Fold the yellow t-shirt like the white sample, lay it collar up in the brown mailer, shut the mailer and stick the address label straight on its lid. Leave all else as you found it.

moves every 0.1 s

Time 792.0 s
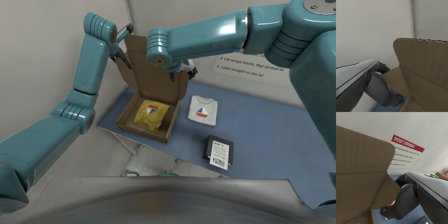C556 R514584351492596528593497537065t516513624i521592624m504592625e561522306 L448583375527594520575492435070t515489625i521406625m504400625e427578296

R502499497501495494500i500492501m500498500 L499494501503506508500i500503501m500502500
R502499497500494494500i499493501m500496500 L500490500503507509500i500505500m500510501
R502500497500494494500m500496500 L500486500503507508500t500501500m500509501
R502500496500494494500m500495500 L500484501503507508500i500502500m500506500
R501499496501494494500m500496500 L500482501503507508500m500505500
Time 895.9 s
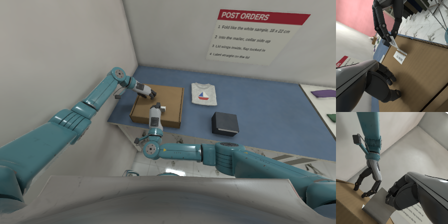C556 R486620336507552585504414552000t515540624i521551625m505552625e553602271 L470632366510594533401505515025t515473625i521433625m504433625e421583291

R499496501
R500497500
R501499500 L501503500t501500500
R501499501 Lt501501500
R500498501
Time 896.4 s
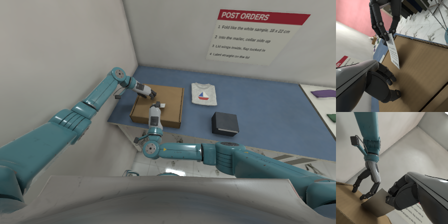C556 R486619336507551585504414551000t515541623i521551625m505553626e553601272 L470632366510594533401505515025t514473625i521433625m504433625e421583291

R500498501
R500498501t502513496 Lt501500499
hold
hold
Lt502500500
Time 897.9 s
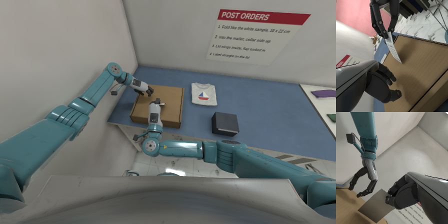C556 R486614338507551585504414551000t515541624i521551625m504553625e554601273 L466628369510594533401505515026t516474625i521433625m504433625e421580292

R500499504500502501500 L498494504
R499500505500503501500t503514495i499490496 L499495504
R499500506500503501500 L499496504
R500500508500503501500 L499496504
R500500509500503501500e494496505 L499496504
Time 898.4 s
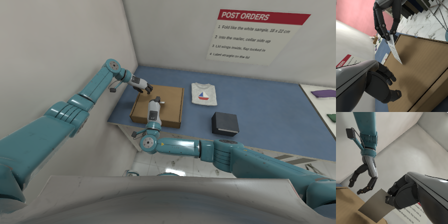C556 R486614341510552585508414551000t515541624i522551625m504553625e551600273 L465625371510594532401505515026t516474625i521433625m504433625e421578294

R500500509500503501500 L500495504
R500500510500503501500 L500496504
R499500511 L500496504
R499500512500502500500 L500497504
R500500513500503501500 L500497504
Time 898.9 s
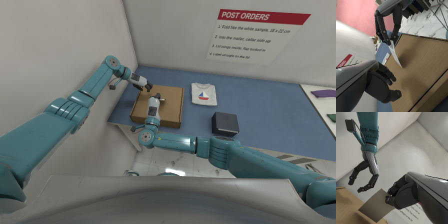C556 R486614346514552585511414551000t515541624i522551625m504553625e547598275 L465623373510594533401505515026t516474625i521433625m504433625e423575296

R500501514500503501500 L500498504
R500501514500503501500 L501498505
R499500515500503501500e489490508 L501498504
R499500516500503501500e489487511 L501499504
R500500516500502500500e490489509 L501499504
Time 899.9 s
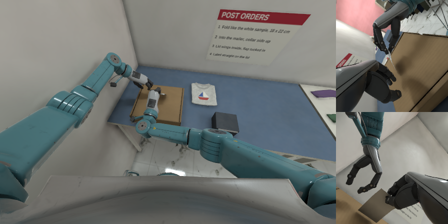C556 R486614357518552584516414549000t515541624i522551625m504553625e540592279 L466622376509594532401504515026t516474625i521433625m504433625e426572299

hold
hold
hold
R501500503t504514494m500494497
R501501505
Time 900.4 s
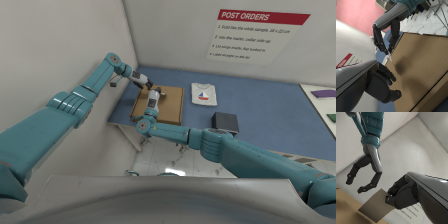C556 R486615357518552584516414549000t516541624i522551625m504552625e540592279 L466622376509594532401505515026t516474625i521433625m504433625e426572299

R501501505500499501500
R500502503 L501500500
R500504500 L502500500
R499505497499500500500 L502500500
R499506495 L502501500
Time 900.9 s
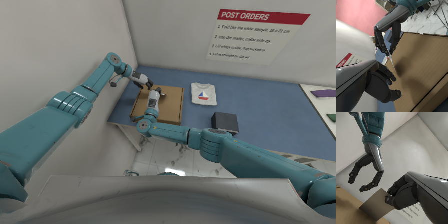C556 R486616358517553583516415550000t516541624i522551625m504552625e540592279 L466622376509594532401505515026t516474625i521433625m504433625e426572299

R499507493499500501500 L503501500
R499509492499500501500 L503500500
R499510492498500500500 L503500500
R499510493 L503500500
R499509494499500500500t503514495i497489495 L504500499
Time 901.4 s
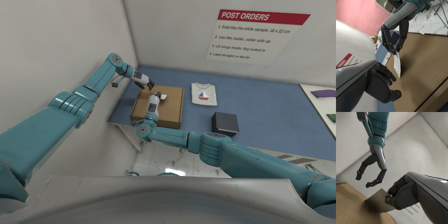C556 R486621354517554582517416552000t516541624i522551625m504552625e539594277 L468623376509594532401505515026t516474625i521433625m504433625e427572299

R499509495499500500500 L504500499
R499509496 L504501499
R499510497498500501500i500490496 L507502499500501499500
R499510497 L510502499
R500510497498500500500 L513503498
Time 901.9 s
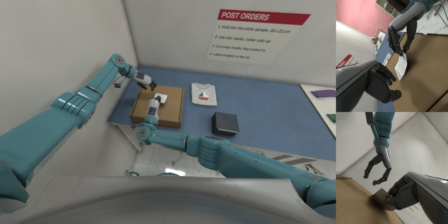C556 R485626352517557581517418554000t516541624i521551625m504551625e538595275 L472623376510594532401506516026t516474625i521433625m504433625e429573299

R500510497 L515504496
R500509498499500500500 L518504496
R500507498498500500500 L518504496
R500505499 L517505496
R500504499 L515506497
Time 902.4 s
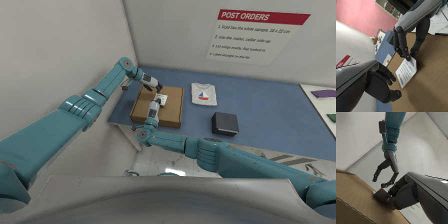C556 R485630351517559579517419556000t516541624i521551625m504551625e537596273 L481626374510594532401506516026t516474625i521433625m504433625e432575298

R500502500499500501500 L513505497
L510505497
L509505498
L509505498
L508506498
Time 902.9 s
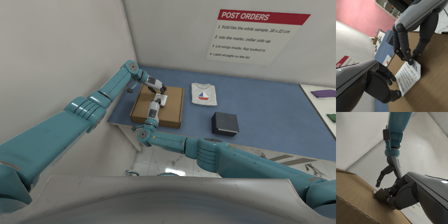C556 R485631351516559579518420557000t516541624i521551625m504551625e537596273 L486628372510594532401506516026t516474625i521433625m504433625e435577298

L507506499
L506506499
L505505499
hold
hold
L500501500
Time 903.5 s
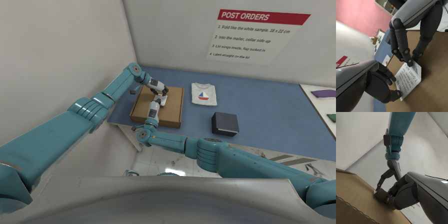C556 R485631351516559579518420557000t516541624i521551625m504551625e537596273 L488631372510594532401506516026t516474625i521433625m504433625e437577298

Rt502514495i499489495m501496498
hold
R500500500500499500500
R500500500500498500500
R501499500500497500500
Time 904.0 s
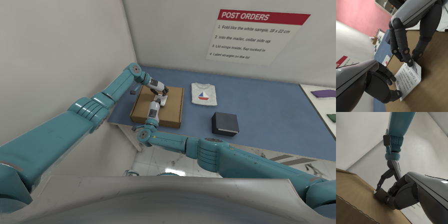C556 R485631351515559579517420557000t516541624i522551625m505551625e538596273 L488631372510594532401506516026t516474625i521433625m504433625e438577298

R501499499500497500500
R501500499500497499500
R501500500500497499500
R500500500500497500500
R500500500
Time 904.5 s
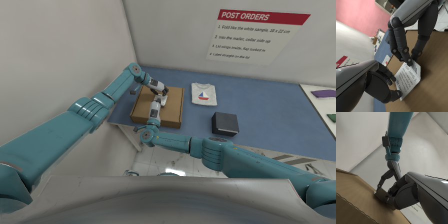C556 R486630351511559580514420558000t516541624i522551625m505551625e542597274 L488631372510594532401506516026t516474625i521433625m504433625e437577298

R501500500500498500500
hold
hold
hold
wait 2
L492499502501499500500
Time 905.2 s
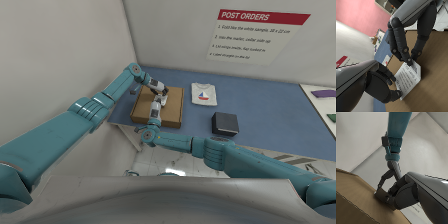C556 R486630351510559580513420558000t516541624i522551625m505551625e543597274 L488631372510594532401506516026t516474625i521433625m504433625e437577298

L485497505502499500500
L481497506502500500500
L483498506
L483499505502500500500
L484500505
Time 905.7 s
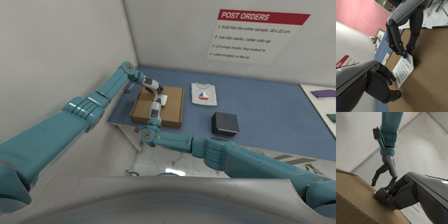C556 R486630351510559580513420558000t516541624i522551625m505551625e543597274 L480630375510593535401505515026t516474625i521433625m504433625e433577298

L484500505
L485501506
Ri498488495m500497499 L486502506
L487502506
L487503506
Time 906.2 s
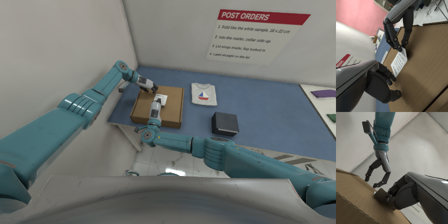C556 R486630351510559580513420558000t516541624i522551625m505551625e543597274 L472631378510593536401505515026t516474625i521433625m504433625e433573299

L489503505
L493503503
L498501501
hold
hold
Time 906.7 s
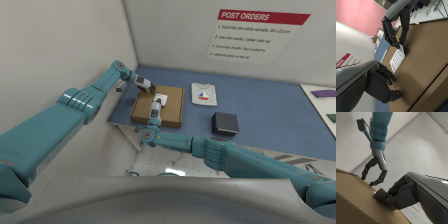C556 R486630351510559580513420558000t516540624i522551625m505551625e543597274 L469632379510593536401505515026t516474625i521433625m504433625e434570301

hold
L500502500
L500504500
L500505500
L500505500
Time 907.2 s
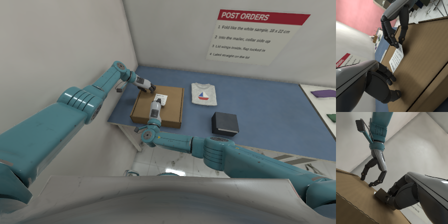C556 R486630351510559580513420558000t516540624i522551625m505551625e543597275 L469632379510593536401505515026t515474624i521433625m504433625e435570302

hold
L500505500
hold
hold
Rt502516493i498486493 Lt499501500
R500500501t502518493i498485493m500496498
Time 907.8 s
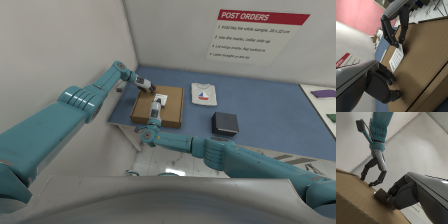C556 R486630351510559580513420558000t516540624i522551625m505551625e543597275 L469632380510593536401505515026t516473624i521433625m504433625e435569302

R500499501t502519492
R500498502i497485492
R500498502i499485493
R500498502
R500498502
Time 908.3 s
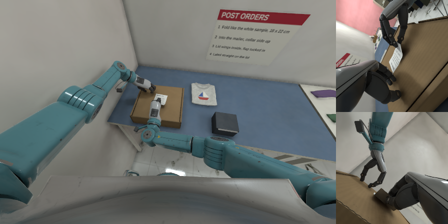C556 R486629351510559580513420558000t515541624i517551625m504551625e543597275 L469632379510593536401505515026t515474624i521433625m504433625e435569302

R501498502i502487495 Lt499501501i500500501
R501498502
R500497502
R500497503
R501498503i500486493
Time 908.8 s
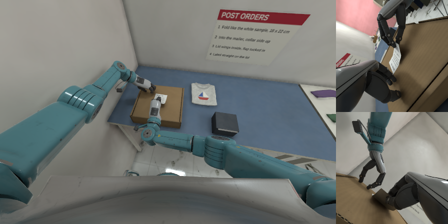C556 R486628352510559580513420558000t515541624i519551625m504551625e544597276 L469632379510593536401505515026t514474625i521434626m504433625e435569302

R501498502e502498505 L499505500500500500500i500498500
R500497502 Lt501500500
R500497503
R500497503501501500500 L500505499
R500497502 L500505499t501501500
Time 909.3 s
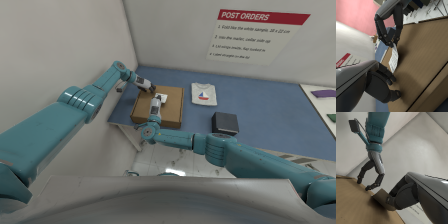C556 R486626353510559580513419558000t514541624i517551625m504551625e544596277 L469632379510593536401505515026t514474625i521433625m504433625e435570302

R499497502501502500500
R500496503502502500500
R500496503502502500500
R500496503502502500500
R500496503501502500500 Lt502501500i500498500
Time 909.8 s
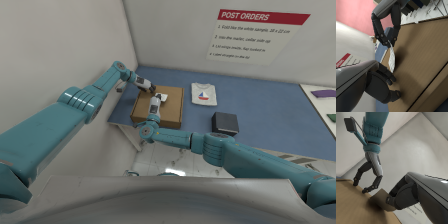C556 R486623354513556582515417555000t514541624i517551625m504551625e542595277 L469632379510593536401505515026t514474624i521433625m504433625e435570302

R500497503501502500500
R501497503501502500500
R500497503502502500500
R500497503 Lt502500500i501498501
R500497503
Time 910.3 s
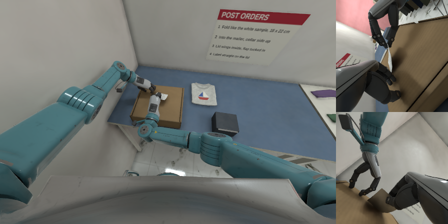C556 R486622355516554582516416552000t514541624i517551625m504551625e540594277 L469632379510593536401505515026t514474624i521433625m504433625e435570302

R501498503t503518493 Lt503500500
R501498503
R500498502
R500498502501500500500
R500498502
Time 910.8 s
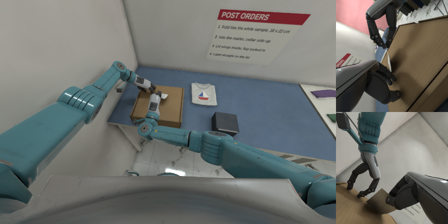C556 R487620356516554583516416552000t514541624i517551625m504551625e540594278 L469632379511593536401506515026t515474624i521433625m504433625e435570302

R500497502
R500497502 Lt502500501
R501498503
R501499503
R501499502501500500500 Li500497500
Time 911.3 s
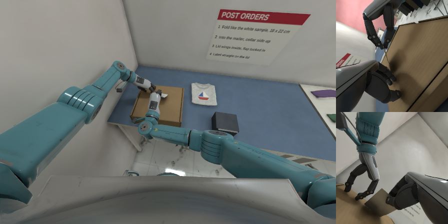C556 R487619357516553583516416551000t514541624i517551625m504551625e541593279 L469632380511593536401505515026t515474625i521433626m504433625e435570302

R500499502
R500498502t502518492i503485493m500495497
R500498502 Lt503500500i500499500
R500499502 Li499500500
R500499503 Li499501500
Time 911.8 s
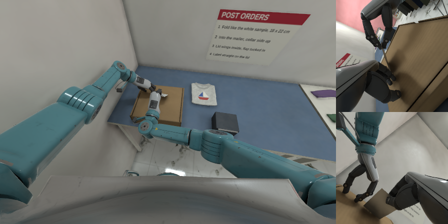C556 R487618358516553584516415550000t514541623i517550625m504551625e541593279 L469632380510593536401505515027t515474625i521430625m504433625e435570302

R500499503501500500500
Li500502500
R500499502
hold
hold
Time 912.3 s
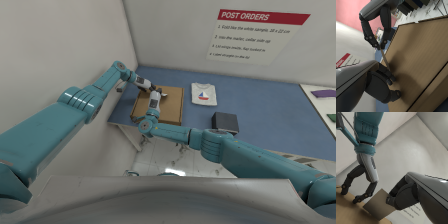C556 R487617359516552584516415550000t514541623i517550625m504551625e540593279 L469632380510593536401505515026t515474624i521432625m504433625e435570302

R500500501 Li501501500
hold
hold
Li500501500
Lt502500500
R500499501500499499500 L499504498
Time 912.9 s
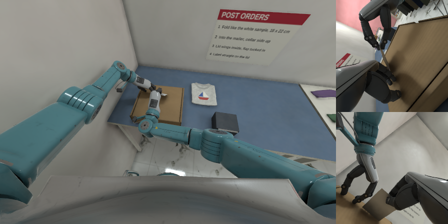C556 R487617359516552584516415550000t514541623i517550625m504551625e541593280 L469632380510593536401505515026t515474624i521433626m504433625e435570302

R500497501500497498500 L499501498498500500500
R500497500500495497500t501518493m500496498 L499499499
R501497499500495497500 L499497499498500500500
R501498499499495498500 L499495499
R500499499499495498500 L499495500499500500500t499500500
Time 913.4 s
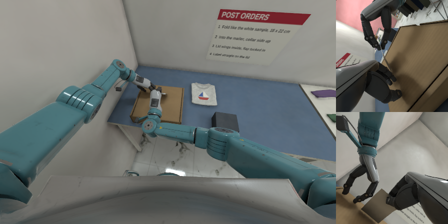C556 R487615358511552585508415551000t513541624i517550625m504551625e546593281 L469631379510594534401505515026t517474624i521433625m504433625e435569302

R500500499500496498500 L500496500498500500500t498500500
R500501499500498499500 L501495500
R500503499 L500496499499500500500
R500505499 L499497499
R499506498 L500498500
